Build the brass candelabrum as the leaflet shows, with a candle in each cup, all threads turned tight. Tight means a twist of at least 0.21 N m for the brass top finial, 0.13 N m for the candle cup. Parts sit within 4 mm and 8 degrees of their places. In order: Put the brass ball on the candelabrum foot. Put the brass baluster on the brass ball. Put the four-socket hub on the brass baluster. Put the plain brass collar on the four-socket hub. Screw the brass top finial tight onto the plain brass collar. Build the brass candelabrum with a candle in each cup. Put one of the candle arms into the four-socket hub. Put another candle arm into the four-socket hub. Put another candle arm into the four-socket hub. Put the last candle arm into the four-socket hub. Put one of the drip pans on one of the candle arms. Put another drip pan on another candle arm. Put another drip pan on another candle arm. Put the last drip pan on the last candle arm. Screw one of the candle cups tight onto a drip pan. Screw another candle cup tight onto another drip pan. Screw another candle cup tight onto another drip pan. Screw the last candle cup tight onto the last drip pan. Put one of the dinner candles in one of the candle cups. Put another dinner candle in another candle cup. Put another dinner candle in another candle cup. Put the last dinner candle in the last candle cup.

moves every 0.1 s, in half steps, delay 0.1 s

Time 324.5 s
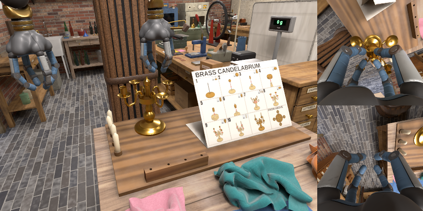C527 R392560421500600500582500442040t500470679i530500679m500530679r470500679e312446472 L501557451502600501561499421038t500529679i529499678m500471679r472500679e592468487

L598502553500446500500e576502584
L598500553500446500500
L597502552499444498500
L597510552499444498500
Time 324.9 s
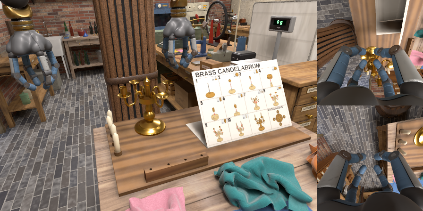C527 R393560421500600500582500442040t500470679i530500679m500530679r470500679e312446472 L522557462501600501588499453038t500529679i529499678m500471679r472500679e610469507

L594518551500444500500e552512603
L592526551500442500500e546514604
L590536549499442498500e537518601
L588546548499442498500
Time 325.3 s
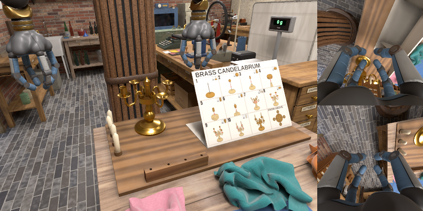C527 R393560421500600500582500442040t500470679i530500679m500530679r470500679e312446472 L543562473501600500600499495038t500529679i529499678m500471679r472500679e623472531

L583552545500444500500
L579560543500444500500
L575566540500444500500
L572570540499446498500
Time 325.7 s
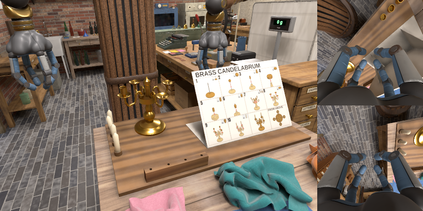C527 R393560421500600500582500442040t500470679i530500679m500530679r470500679e312446472 L560575482500600501592500538038t500529679i529499678m500471679r472500679e628479555

L571572538499446498500
L569572539499446498500
L569570539500446500500
L568568538500448500500e483540566
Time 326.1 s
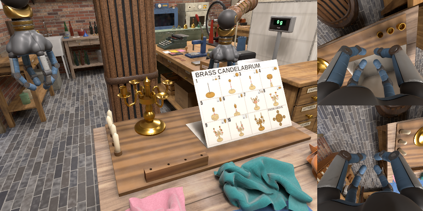C527 R393560421500600500582500442040t500470679i530500679m500530679r470500679e312446472 L576591490500600500569500573038t500529679i529499678m500471679r472500679e627490575

L556558531499456498500e484532550
L539540521499470498500
L522520514499484498500
L507506507
